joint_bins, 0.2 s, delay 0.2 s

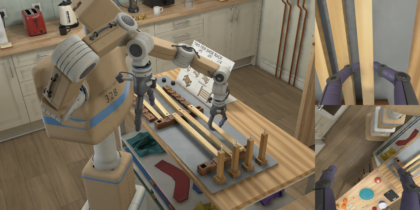R joints 146 28 -100 116 -83 51 87, 284 -200 526, 0 0 -100, 0 100 0, 126, tips 0 -74 146, 0 74 147. L joints 65 29 -88 36 -68 -6 -39, 439 404 75, -4 3 -100, 71 70 0, 21, tips 0 17 145, 0 -20 146. Torso joints 745. Base. Camera 629 -1106 1161, -27 80 -53, 96 29 -5

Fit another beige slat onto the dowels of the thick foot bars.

128 128 128 128 128 128 128 255 128 128 128 128 128 128 127 123 125 118 131 132 124 13 128 128 128 128 128 128 128 128 128 128
